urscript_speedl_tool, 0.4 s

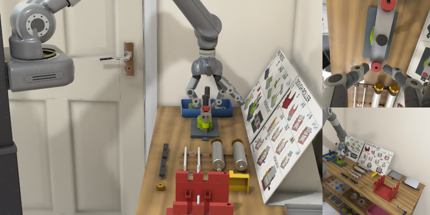R 163 620 1871, 0 100 0, 100 0 5, 32, tips 0 -29 176, 30 124 157, 0 27 178, -30 125 157. Base. Camera 1551, 0 32 95, 100 0 0

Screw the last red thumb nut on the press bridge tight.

speedl(in_tool([0.000, -0.002, 0.001, 0.01, -0.01, -2.22]), a=5)
rq_move(200)
set_thumb([0.000, 0.000, 0.000])
set_index([0.000, 0.000, 0.000])
set_middle([0.000, 0.000, 0.000])
set_ring([0.000, 0.000, 0.000])
set_base([0.000, 0.000, 0.000])
